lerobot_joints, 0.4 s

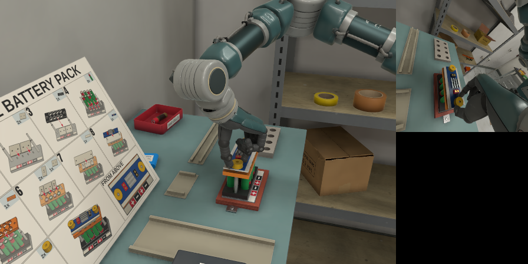R joints 110 14 -111 92 119 -110 -163, 451 -42 104, 0 -1 -100, -58 -82 1, 12, tips 15 27 124, 15 66 126, 6 43 74, -10 40 66, -21 39 59. Torso joints 627. Base. Camera 289 666 517, 30 -85 -44, -94 -33 0
{"j1.pos": 109.6, "j2.pos": 14.3, "j3.pos": -111.5, "j4.pos": 91.8, "j5.pos": 119.2, "j6.pos": -109.8, "j7.pos": -163.2, "grip.pos": 13, "thumb_x.pos": 15.4, "thumb_y.pos": 27.1, "thumb_z.pos": 124.4, "index_x.pos": 15.3, "index_y.pos": 65.8, "index_z.pos": 125.8, "middle_x.pos": 6.2, "middle_y.pos": 43.1, "middle_z.pos": 73.8, "ring_x.pos": -9.7, "ring_y.pos": 40.1, "ring_z.pos": 65.9, "little_x.pos": -21.2, "little_y.pos": 38.8, "little_z.pos": 59.5, "t1.pos": 627.1, "forward.pos": 0.0, "left.pos": 0.0, "turn_left.pos": 0.0}

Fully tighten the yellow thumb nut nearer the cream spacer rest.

{"j1.pos": 109.0, "j2.pos": 14.8, "j3.pos": -111.4, "j4.pos": 90.5, "j5.pos": 121.4, "j6.pos": -109.5, "j7.pos": -159.2, "grip.pos": 0, "thumb_x.pos": 15.9, "thumb_y.pos": 32.2, "thumb_z.pos": 123.7, "index_x.pos": 16.2, "index_y.pos": 57.3, "index_z.pos": 124.2, "middle_x.pos": 6.1, "middle_y.pos": 43.2, "middle_z.pos": 74.0, "ring_x.pos": -9.8, "ring_y.pos": 40.1, "ring_z.pos": 65.7, "little_x.pos": -20.9, "little_y.pos": 38.8, "little_z.pos": 59.5, "t1.pos": 627.1, "forward.pos": 0.0, "left.pos": -0.1, "turn_left.pos": 0.0}
